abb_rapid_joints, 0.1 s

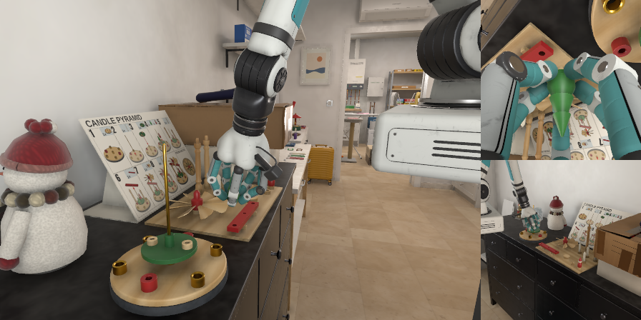R joints -33 21 138 -61 20 84, 425 146 1087, 31 -16 -94, 95 15 29, 23, tips 0 -19 146, 18 -6 146, 12 16 146, -12 16 146, -18 -6 146. Torso joints 899. Base. Camera 113 638 1291, 50 -84 -22, -86 -52 0
MoveAbsJ [-32.9,21.0,138.4,-61.1,20.4,83.6], vmax, fine, tool0;
g_MoveTo 23.5;
Set_thumb [0.0,-18.9,145.8];
Set_index [18.2,-6.1,146.4];
Set_middle [12.3,15.9,145.7];
Set_ring [-11.9,16.4,146.3];
Set_little [-18.3,-6.0,146.2];
Set_torso [899.3];
Set_base [0.0,0.0,0.0];

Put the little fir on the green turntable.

MoveAbsJ [-39.4,24.3,133.8,-55.7,21.6,79.6], vmax, fine, tool0;
g_MoveTo 8.6;
Set_thumb [0.0,-9.0,140.8];
Set_index [3.0,-1.1,137.6];
Set_middle [3.5,4.6,138.1];
Set_ring [-2.1,3.2,137.6];
Set_little [-3.6,-1.2,137.4];
